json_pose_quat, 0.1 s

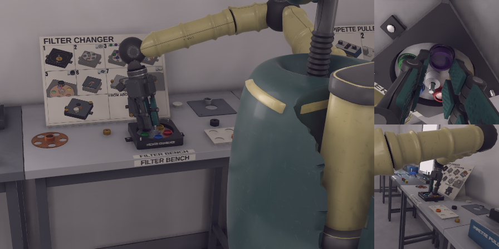R 680 46 48, -27 -11 -96, 37 -93 0, 27. Base. Camera -641 756 717, 76 -50 -41, -53 -85 4
{"arm": {"position": [0.680, 0.046, 0.048], "rotation": [0.028, 0.971, 0.188, -0.144], "gripper": 0.027}, "base": [0.000, 0.000, 0.000]}

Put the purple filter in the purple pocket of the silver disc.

{"arm": {"position": [0.681, 0.046, 0.045], "gripper": 0.022}}
